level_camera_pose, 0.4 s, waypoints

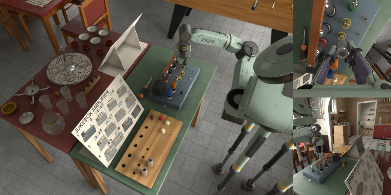R 193 1028 1032, 0 100 -1, 99 0 -13, 26. Base. Camera 1189, -1 79 61, 100 2 0
R548757508500600499599500487026 B500500500

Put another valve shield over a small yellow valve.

R548758510500600500599500487014
